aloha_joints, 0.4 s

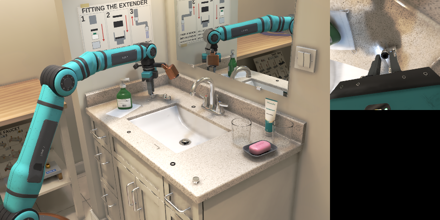R joints -63 27 68 -1 83 70, 467 773 52, 3 1 -100, 13 99 1, 24. Base. Camera 927 -971 733, -20 89 -41, 98 19 -6
[-1.091, 0.479, 1.184, -0.019, 1.452, 1.225, 0.22, 0.000, 0.000, 0.000]

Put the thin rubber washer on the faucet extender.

[-1.092, 0.479, 1.181, -0.018, 1.455, 1.225, 0.26, 0.000, 0.000, 0.000]
